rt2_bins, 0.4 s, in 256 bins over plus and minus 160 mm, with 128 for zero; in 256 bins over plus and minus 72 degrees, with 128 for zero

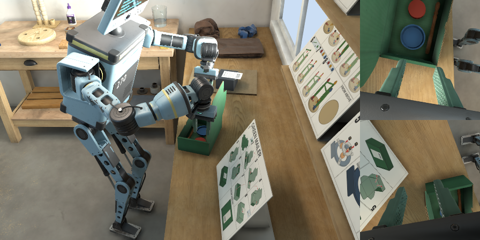R 564 -239 1037, -2 4 -100, -100 1 2, 44. L 468 109 1001, -2 -32 -95, -100 0 2, 44. Base. Camera 916 -1368 1938, -30 76 -58, 94 34 -4

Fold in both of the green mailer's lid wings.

0 128 182 109 128 128 128 209 192 167 141 110 128 129 208 128 128 128
